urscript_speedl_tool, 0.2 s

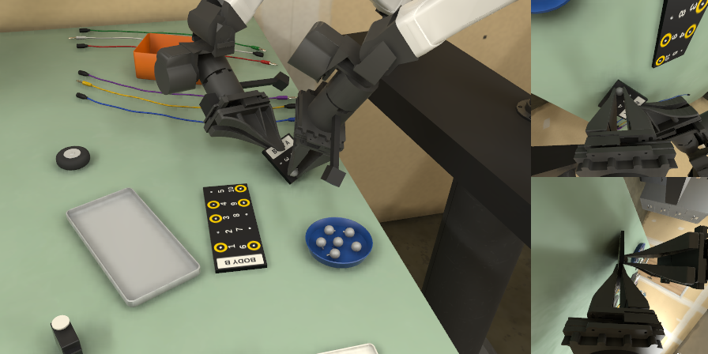R 36 528 783, 46 50 -73, 40 -86 -33, 5. L 64 538 731, -40 86 33, -92 -38 -11, 13. Camera 563, 2 60 80, 100 -3 0

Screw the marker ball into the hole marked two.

speedl(in_tool([0.000, 0.000, 0.000, 0.00, 0.00, 0.00]), a=5) # right
rq_move(255) # right
speedl(in_tool([0.000, 0.000, 0.000, 0.00, 0.01, 1.96]), a=5) # left
rq_move(214) # left
